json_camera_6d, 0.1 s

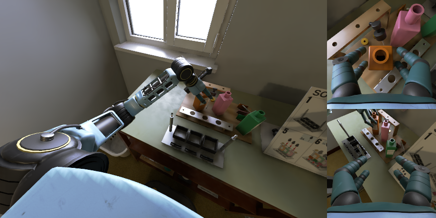R 425 86 261, -35 -12 93, 89 -36 29, 60, tips 19 -38 131, 19 38 131, -19 38 131, -19 -38 131. L 203 -75 572, 61 32 72, 33 72 -60, 64, tips 19 40 131, 19 -40 131, -19 -40 131, -19 40 131. Base. Camera 508, 0 -64 -77
{"right": {"position": [0.425, 0.086, 0.261], "rotation": [-0.296, -0.928, -0.228, 0.888, -0.355, 0.293], "gripper": 0.060, "thumb": [0.019, -0.038, 0.131], "index": [0.019, 0.038, 0.131], "middle": [-0.019, 0.038, 0.131], "ring": [-0.019, -0.038, 0.131]}, "left": {"position": [0.203, -0.075, 0.572], "rotation": [0.719, -0.608, -0.336, 0.331, 0.725, -0.604], "gripper": 0.064, "thumb": [0.019, 0.040, 0.131], "index": [0.019, -0.040, 0.131], "middle": [-0.019, -0.040, 0.131], "ring": [-0.019, 0.040, 0.131]}, "base": [0.000, 0.000, 0.000]}

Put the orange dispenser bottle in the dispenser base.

{"right": {"position": [0.425, 0.086, 0.261], "rotation": [-0.296, -0.928, -0.228, 0.887, -0.356, 0.293], "gripper": 0.060, "thumb": [0.019, -0.038, 0.131], "index": [0.019, 0.038, 0.131], "middle": [-0.019, 0.038, 0.131], "ring": [-0.019, -0.038, 0.131]}, "left": {"position": [0.203, -0.075, 0.572], "rotation": [0.719, -0.609, -0.336, 0.331, 0.725, -0.604], "gripper": 0.058, "thumb": [0.019, 0.035, 0.131], "index": [0.019, -0.036, 0.131], "middle": [-0.019, -0.036, 0.131], "ring": [-0.019, 0.036, 0.131]}, "base": [0.000, 0.000, 0.000]}
